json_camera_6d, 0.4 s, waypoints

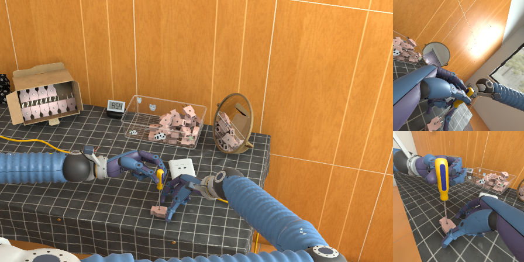R -85 219 1787, -64 69 34, -26 -62 74, 37, tips 15 4 144, 15 78 142, 6 35 80, -9 31 70. L -106 124 1708, 81 41 -42, -59 52 -61, 13, tips 17 -27 145, 24 -55 142, 7 -54 142, -9 -29 61. Camera 1936, 3 -77 -64
{"right": {"position": [-0.085, 0.219, 1.787], "rotation": [-0.720, -0.388, -0.576, -0.262, -0.616, 0.743], "gripper": 0.037, "thumb": [0.015, 0.004, 0.144], "index": [0.015, 0.078, 0.142], "middle": [0.006, 0.035, 0.080], "ring": [-0.009, 0.031, 0.070]}, "left": {"position": [-0.106, 0.124, 1.708], "rotation": [0.029, -0.746, -0.665, -0.589, 0.524, -0.615], "gripper": 0.013, "thumb": [0.017, -0.027, 0.145], "index": [0.024, -0.055, 0.142], "middle": [0.007, -0.054, 0.142], "ring": [-0.009, -0.029, 0.061]}}

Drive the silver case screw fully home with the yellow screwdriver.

{"right": {"position": [-0.085, 0.220, 1.787], "rotation": [-0.719, -0.388, -0.576, -0.263, -0.615, 0.743], "gripper": 0.037, "thumb": [0.015, 0.004, 0.144], "index": [0.015, 0.078, 0.142], "middle": [0.007, 0.035, 0.080], "ring": [-0.009, 0.031, 0.070]}, "left": {"position": [-0.107, 0.127, 1.706], "rotation": [0.041, -0.745, -0.666, -0.150, 0.654, -0.741], "gripper": 0.000, "thumb": [0.018, -0.057, 0.141], "index": [0.021, -0.040, 0.136], "middle": [0.005, -0.041, 0.135], "ring": [-0.009, -0.029, 0.061]}}
